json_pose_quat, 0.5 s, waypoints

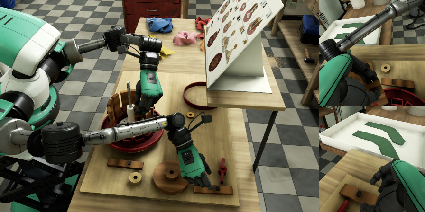R 756 -236 73, 53 6 -85, 11 -99 -1, 26, tips 15 19 124, 16 75 125, 6 44 74, -10 40 66, -22 39 60. L 506 -73 208, -33 -18 -92, -47 88 -1, 7, tips 16 -34 124, 24 -57 125, 7 -56 125, -10 -42 56, -22 -42 51. Base. Camera 652 -749 826, -8 75 -66, 99 10 -1
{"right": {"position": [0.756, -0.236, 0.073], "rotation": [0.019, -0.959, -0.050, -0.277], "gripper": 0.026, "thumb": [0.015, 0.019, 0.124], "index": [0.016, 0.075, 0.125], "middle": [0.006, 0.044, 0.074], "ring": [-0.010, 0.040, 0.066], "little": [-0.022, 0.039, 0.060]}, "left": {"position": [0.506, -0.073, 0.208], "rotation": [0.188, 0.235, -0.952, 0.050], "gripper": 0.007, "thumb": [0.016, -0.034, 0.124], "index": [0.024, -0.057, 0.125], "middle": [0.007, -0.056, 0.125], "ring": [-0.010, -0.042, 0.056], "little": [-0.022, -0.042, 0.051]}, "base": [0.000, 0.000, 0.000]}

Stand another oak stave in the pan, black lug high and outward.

{"right": {"position": [0.768, -0.241, 0.049], "rotation": [0.002, -0.961, -0.023, -0.277], "gripper": 0.025, "middle": [0.006, 0.043, 0.074]}, "left": {"position": [0.505, -0.073, 0.196], "rotation": [0.188, 0.242, -0.951, 0.048], "gripper": 0.000, "thumb": [0.017, -0.049, 0.119], "index": [0.023, -0.049, 0.122], "middle": [0.006, -0.049, 0.122], "ring": [-0.011, -0.042, 0.056], "little": [-0.021, -0.041, 0.051]}}
